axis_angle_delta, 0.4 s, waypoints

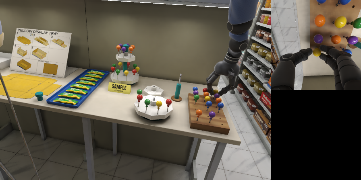R 342 -1030 47, 15 1 -99, 41 91 8, 22, tips 0 -22 177, 15 22 178, -15 22 179. Base. Camera -384 -432 464, 87 -19 -46, -19 -98 5

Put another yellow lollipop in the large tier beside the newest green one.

position: 0.0 0.0 0.0; rotation: -0.90 -0.41 0.18 0.1; gripper: 0.2; thumb: 0.0 1.0 -0.4; index: 0.0 -0.9 -0.3; middle: 0.0 -0.9 -0.3
base: 0.0 0.0 0.0
